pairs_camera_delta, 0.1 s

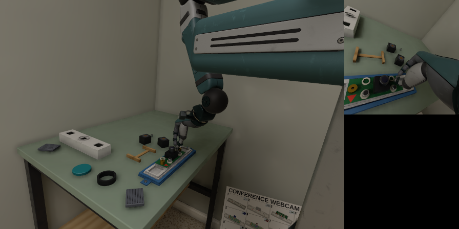R 18 112 657, -28 93 25, -33 -33 88, 0, tips 16 36 123, 16 59 124, 6 43 72. Base. Camera 1133, 8 -96 -26

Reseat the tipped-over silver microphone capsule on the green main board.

position x=+0 y=+1 z=+0 rotation rx=+0.0 ry=-0.1 rz=+0.0 grip=+3 thumb thumb_x=-1 thumb_y=-5 thumb_z=+1 index index_x=-1 index_y=+4 index_z=+1 middle middle_x=+0 middle_y=+0 middle_z=+2 | base forward=+0 left=+0 turn_left=+0.0
